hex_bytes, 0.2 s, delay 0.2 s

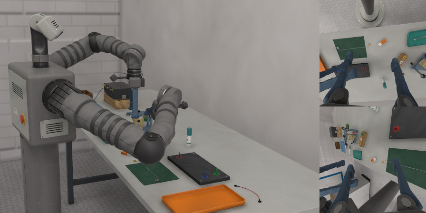R -8 545 1701, -22 68 69, 47 70 -54, 124. L -103 505 1784, 0 100 0, -16 0 99, 124. Camera 1585, 1 26 97, 100 -3 0

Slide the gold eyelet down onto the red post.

785868869694765827000800800800800800800000
